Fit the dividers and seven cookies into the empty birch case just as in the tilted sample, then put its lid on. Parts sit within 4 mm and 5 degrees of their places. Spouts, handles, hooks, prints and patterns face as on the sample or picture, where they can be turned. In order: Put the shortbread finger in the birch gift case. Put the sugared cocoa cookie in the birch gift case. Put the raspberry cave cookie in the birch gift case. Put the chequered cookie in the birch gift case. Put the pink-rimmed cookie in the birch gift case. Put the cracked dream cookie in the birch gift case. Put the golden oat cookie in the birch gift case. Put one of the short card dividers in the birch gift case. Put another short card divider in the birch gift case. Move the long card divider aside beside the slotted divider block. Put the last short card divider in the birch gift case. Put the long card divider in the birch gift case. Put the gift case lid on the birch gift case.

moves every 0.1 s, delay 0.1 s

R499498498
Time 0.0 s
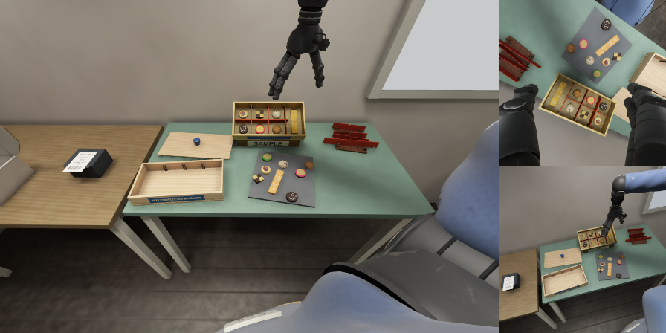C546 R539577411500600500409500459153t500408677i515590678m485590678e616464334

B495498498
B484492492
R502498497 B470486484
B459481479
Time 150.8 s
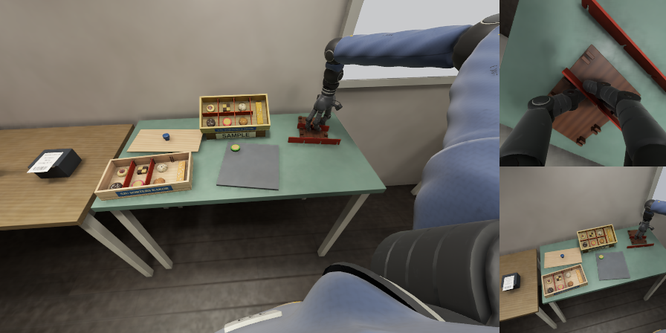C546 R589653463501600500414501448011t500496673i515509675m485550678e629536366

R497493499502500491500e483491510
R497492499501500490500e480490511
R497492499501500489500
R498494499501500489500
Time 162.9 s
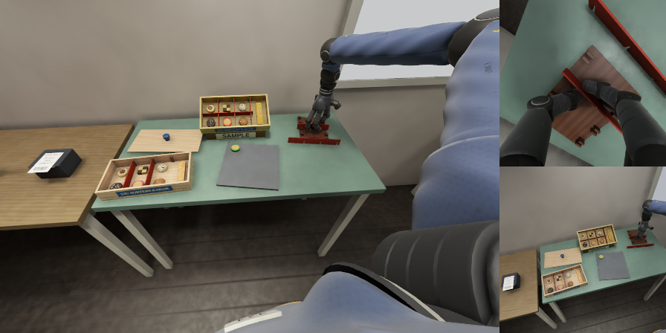C546 R588653464508600501418508444012t500495673i515508674m485550678e625533369

R498495499501500491500
R499497500501498494500
R499498500501496497500m500499500
R499499500500495500500m500498499
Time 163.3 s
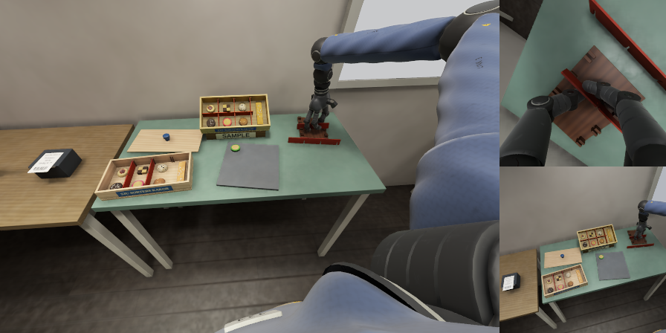C546 R588652464518598503420516442012t500496673i515508674m485552679e622532370

R499500500500496501500m500496499
R499499500500497501500
Rm500499500
Rm500501500
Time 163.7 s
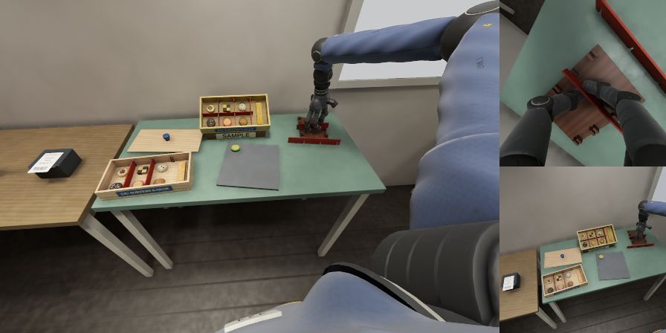C546 R588652464516599504423515438011t500496673i515508674m485549678e622532370

hold
R500498498
R501499498500501502500
R501500497499502504500
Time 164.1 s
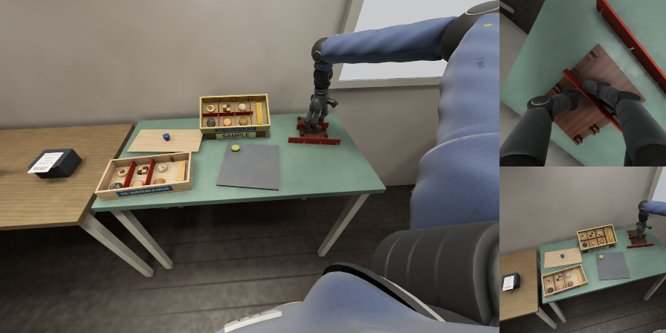C546 R588652464516599504423515438011t500496673i515508674m485550678e623532370

R502502498498502506500
R502502498498501508500
R502501499499500506500
R501501498
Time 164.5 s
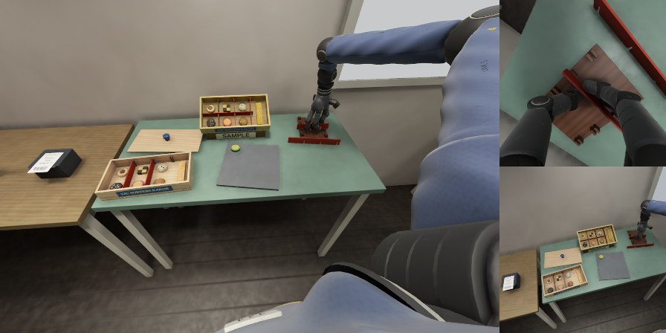C546 R588653464506600501420506440011t500496673i515508674m485550678e626534368

hold
hold
Rt500490503i500507501
Rt500482504i500511501
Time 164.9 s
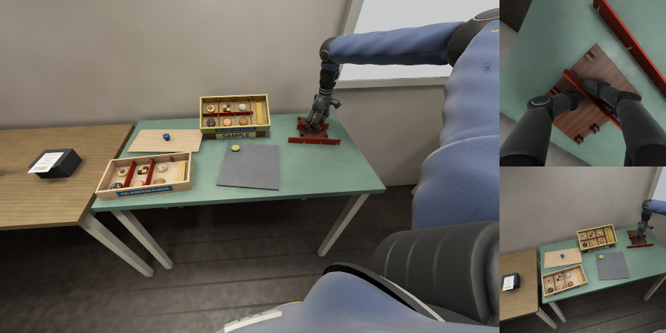C546 R588653464506600501420505440011t500496673i515509674m485550678e626534368

hold
Rt500482503i500512501
Rt500493501i500504502m500501501
Rt500501500i500500501
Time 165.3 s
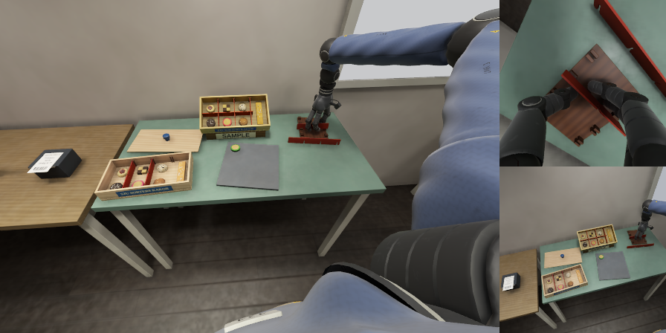C546 R588653464506600501421505440037t500476677i515520675m485550678e626535368

Ri500497501m500502501
Rm500503501
Rt500502500
Rm500504501
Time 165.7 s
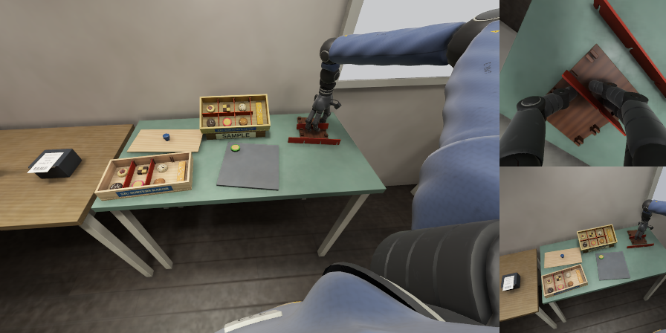C546 R588653464506600501420505440032t500480677i515519677m485550679e626535368

Rt500501500m500505500
hold
R499498499m500506499
R499492499m500505499
R499484498m500502499e497495501
R500475498500501501500i500500501m500497500e499492499
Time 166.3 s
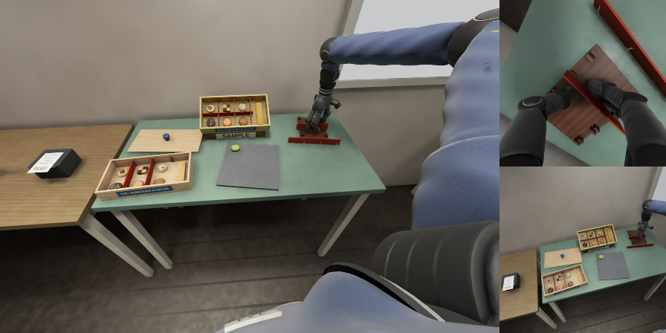C546 R588652464506600501421505439034t500480676i515518677m485555678e627533367

R500471499499502502500m500496500e499491498
R500475499499503504500i500500501
R499481499499504504500m500498500
R500489499
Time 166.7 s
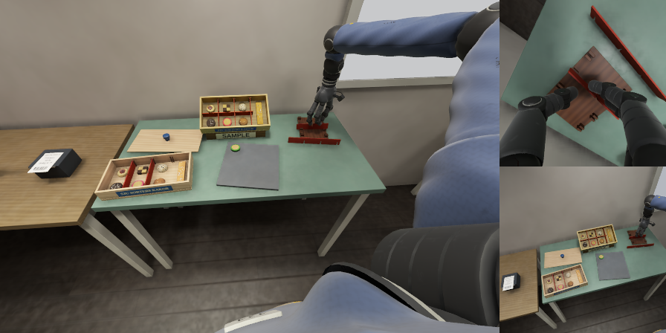C546 R588642464501600500419501442033t500480676i515519678m485552678e629530365

hold
R499498499500500500500
hold
Rt500501500i500498500m500496500
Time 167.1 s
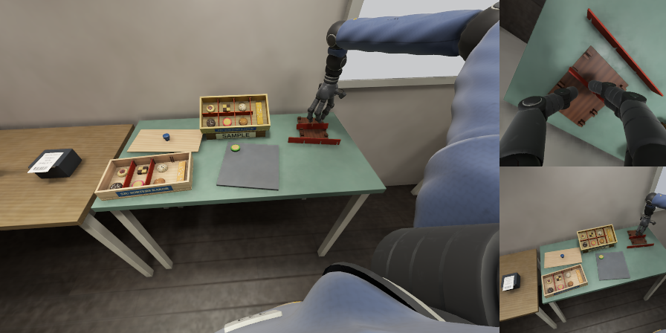C546 R588640464500600500418500443032t500480676i515519678m485551678e628530365

R499495498500497500500m500488500
R498492498499493500500m500488500
R496492499498488500500m500488500
R495494499498486500500m500488500
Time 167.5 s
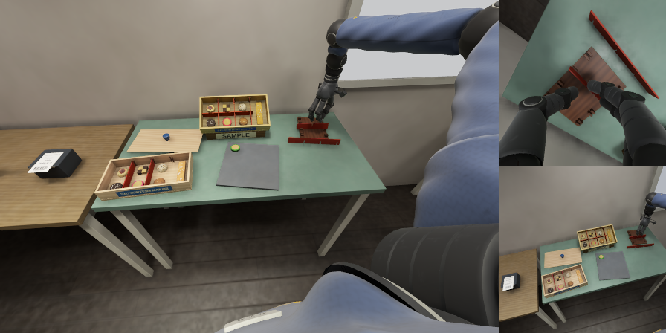C546 R587639464500600498423499436025t500481676i515517678m485540678e627529366

R494497498498485499500m500488500
R494497498498485499500m500488500
R494497498498484500500m500488500
R494498498498484500500m500488500e486496508
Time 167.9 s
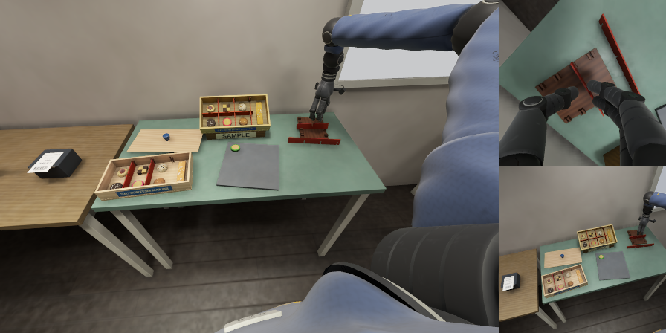C546 R585638464501600496440497420018t500481676i515517678m485526678e623527368

R494499498498485499500t500503499i500498500m500500499
R493498498498485499500t500509497i500493498m500498498
R494498497498485499500t500501500i500501500m500499500
R495498497498484499500t500504498i500497499m500493499
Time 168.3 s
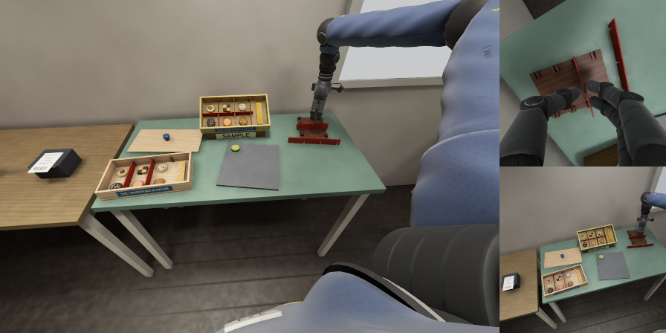C546 R583638463504600493459495409008t500487675i515513677m485522677e619525370

R494498498498485498500t500507497i500495498m500489498
R493498498499485498500t500496501i500502501m500497501
R493498498499485498500
R495498498499485499500t500492503i500506502
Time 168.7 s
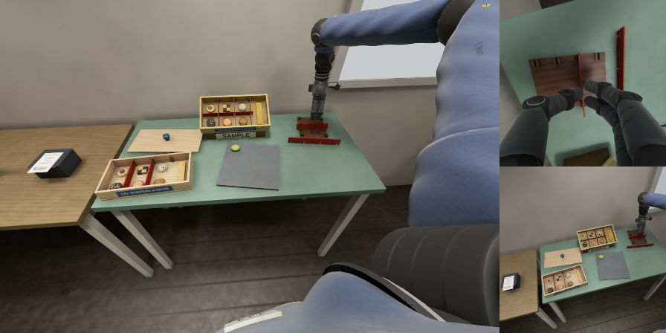C546 R581638463508599492480494402008t500485675i515514677m485516677e615523372

R496498498499490499500
hold
hold
hold
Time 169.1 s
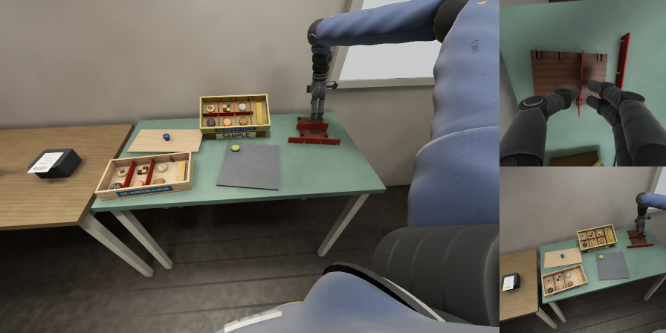C546 R580638463509599492489493401013t500482676i515517678m485517678e614523373

R499506499e494506505
R499515499e493508506
R499518499
R500516499
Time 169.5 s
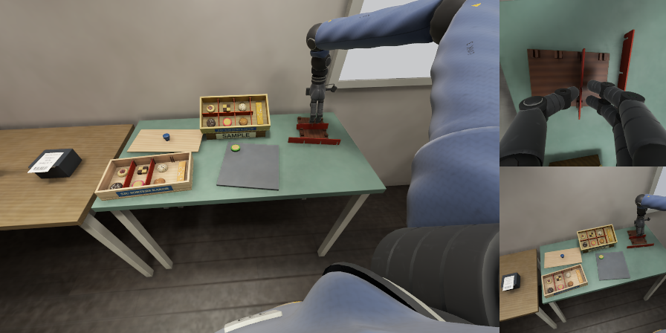C546 R580644463509599492489493401013t500482676i515517678m485517678e613524374

R499513498
R500510497
R500505498
hold
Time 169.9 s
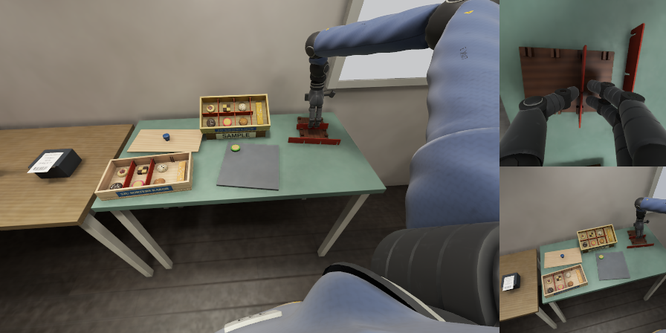C546 R580649463509599492489493401013t500482676i515517678m485517678e613527374

R499498499
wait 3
Rt500504500i500495500m500495500
hold
Rt500504500m500495500
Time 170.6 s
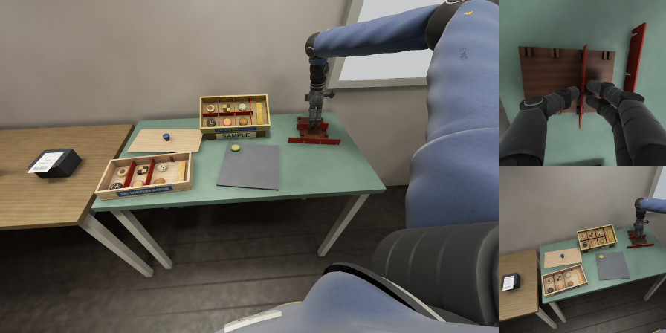C546 R580649463509599492489493401007t500484676i515514678m485514678e613527374

Rt500504500i500495500m500495500
Rt500504500i500495500m500495500
Rt500504500i500495500m500495500
Rt500502499i500499499m500498499
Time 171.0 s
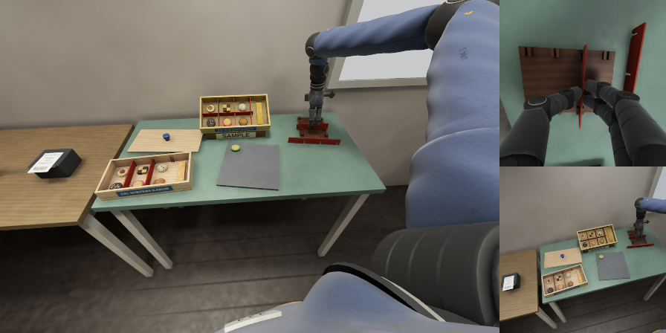C546 R580649463509599492489493401000t500487677i515510679m485510679e613527374

Rt500507496i500495497m500494497
Rt500513493i500491495m500491495
Rt500513493i500490495m500490495
Rt500513494i500490496
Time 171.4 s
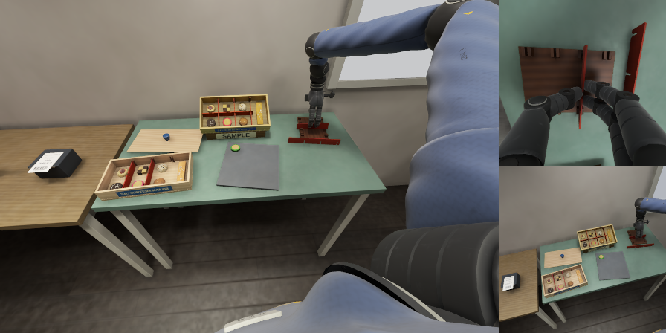C546 R580649463509599492489493401000t500489675i515509677m485509678e613527374

R499496498m500490496
R499493498
R500491499
R500491499
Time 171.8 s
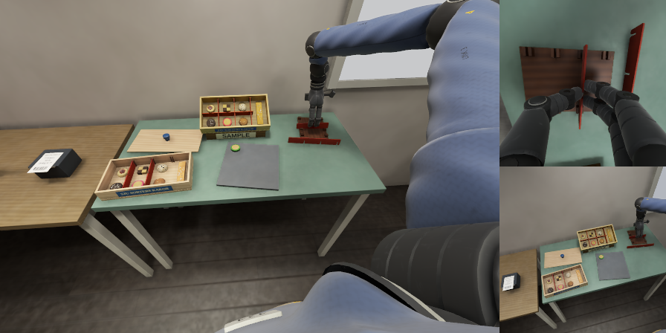C546 R580647463509599492489493401000t500489675i515509677m485509678e613526374

R500492499
hold
hold
hold
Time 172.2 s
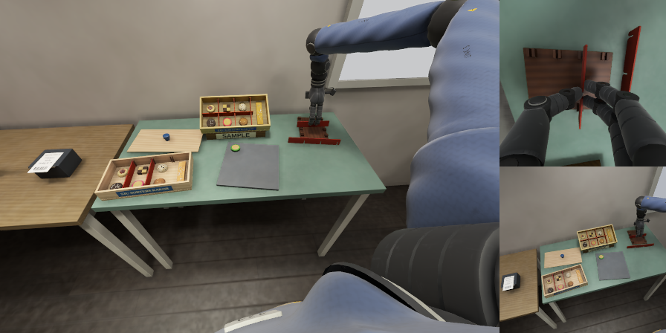C546 R580646463509599492489493401000t500489675i515509677m485509678e613526374

R499493498
R499485498
R498475495
R495469488
R486474473e511488490
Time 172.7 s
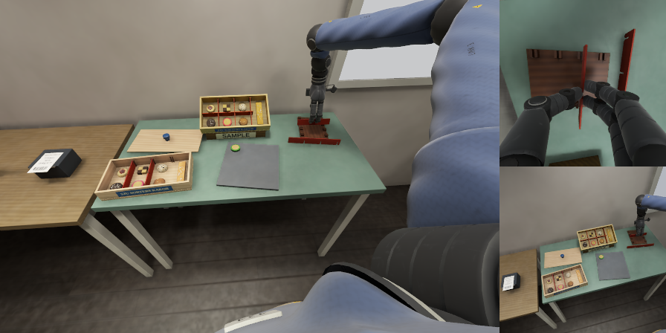C546 R579639462509599492489493401000t500489675i515509677m485509678e615522371

R476485459e515492489
R466493457499501500500e510497493
R458497462e499499500
R451499469e489499506
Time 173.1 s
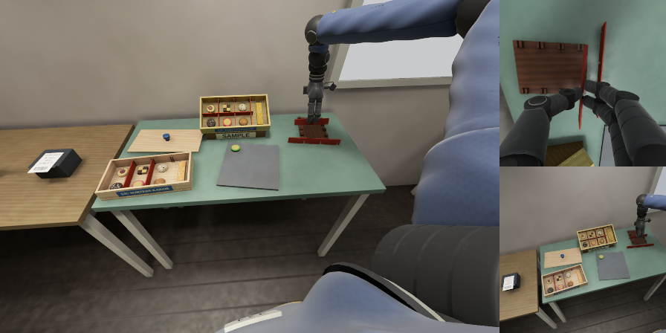C546 R568634448509599493488494401000t500489675i515509677m485509678e620519368

R448499472e484499509
R446498475e480498511
R446499476499501501500e477498512
R446499477500507501500e475500513
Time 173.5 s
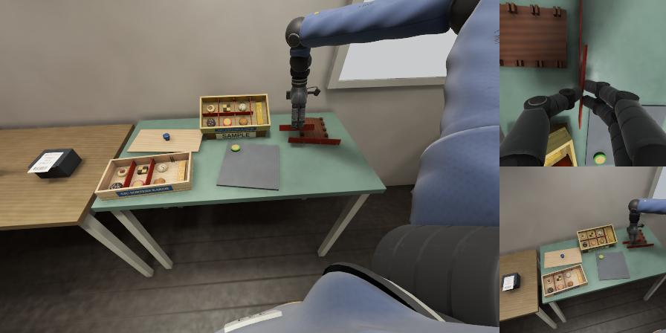C546 R547633436509599492488494401000t500489675i515509677m485509678e613516371

R447499478500513501500e476502513
R445498478500515502500e475503513
R445499478499516502500e474504513
R446499478500516501500e473505513
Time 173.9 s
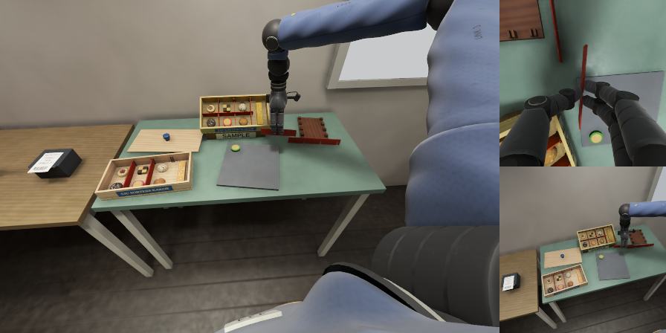C546 R525633428507599491471494405000t500489675i515509677m485509678e602516376

R446498479500516501500e472502512
R447499478500516502500e468492509
R447498478500516502500e468491508
R446497478500516501500e468498509
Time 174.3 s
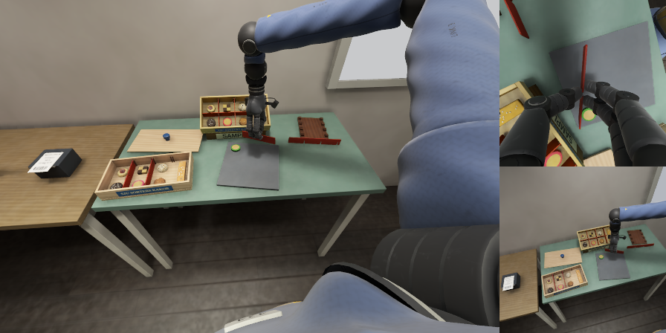C546 R502634419504599490449493414000t500489675i515509677m485509678e589513380

R446499478500516501500e469505510
R446499478501516502500e469507510
R448498479501516502500e470507509
R447498478501516501500e467508509
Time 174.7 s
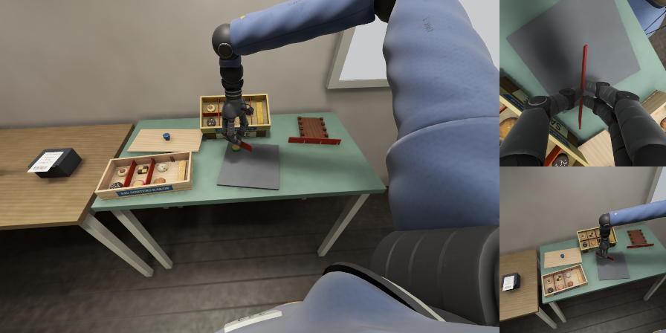C546 R480633410500600490431493428000t500489675i515509677m485509678e576514384

R446499478500516501500e464510509
R446499478500516501500e463507507
R446498478501516501500
R446498477501515501500
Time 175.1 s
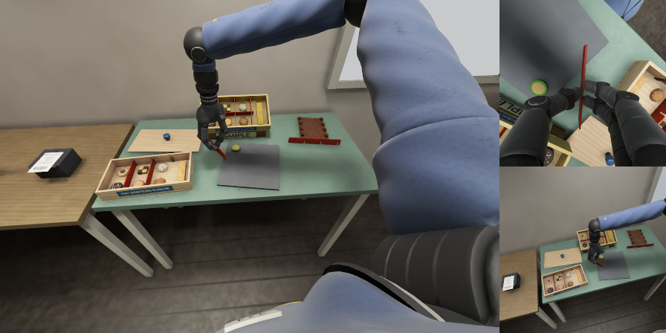C546 R457633402498600491416493446000t500489675i515509677m485509678e559516387

R448498478501515501500e462509504
R447499478501516501500e459507502
R447499478501516501500e458508501
R449501479501515501500e459510500
